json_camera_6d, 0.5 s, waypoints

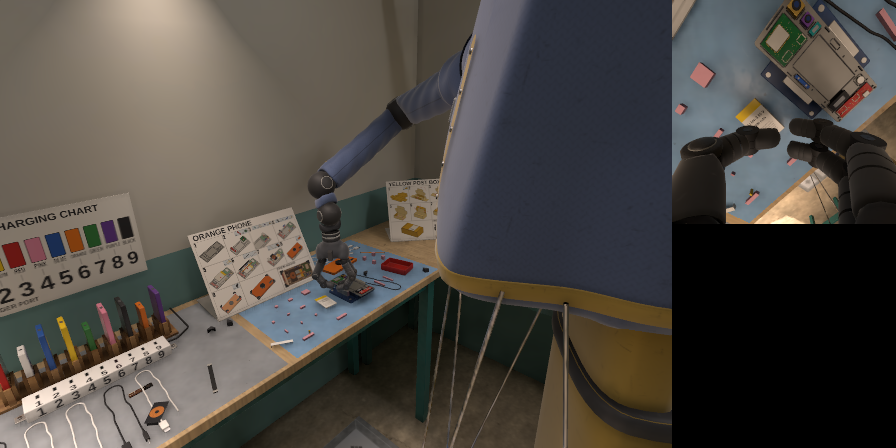R -1 218 1231, 8 95 30, 99 -3 -17, 8, tips 0 -16 159, 15 15 161, -15 15 160. Base. Camera 676, -5 -94 -33
{"arm": {"position": [-0.001, 0.218, 1.231], "rotation": [0.152, -0.309, 0.939, 0.985, -0.030, -0.169], "gripper": 0.008, "thumb": [0.000, -0.016, 0.159], "index": [0.015, 0.015, 0.161], "middle": [-0.015, 0.015, 0.160]}, "base": [0.000, 0.000, 0.000]}

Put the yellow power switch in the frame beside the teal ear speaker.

{"arm": {"position": [-0.023, 0.231, 1.194], "rotation": [0.791, -0.246, 0.560, 0.602, 0.151, -0.784], "gripper": 0.008, "thumb": [0.000, -0.016, 0.159], "index": [0.015, 0.015, 0.160], "middle": [-0.015, 0.014, 0.160]}, "base": [0.000, 0.000, 0.000]}
